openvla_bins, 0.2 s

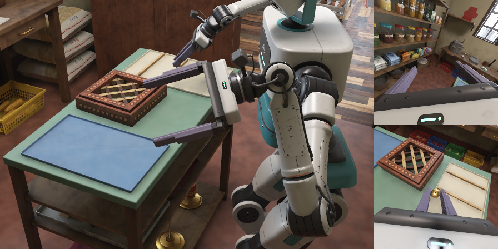R -38 -249 1858, -66 59 47, 9 -56 82, 30. L -65 -27 969, -96 26 11, -18 -86 48, 128. Base. Camera 967, 1 -82 -57

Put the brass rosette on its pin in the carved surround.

95 138 112 129 129 128 0 128 128 128 128 128 128 255 128 128 128
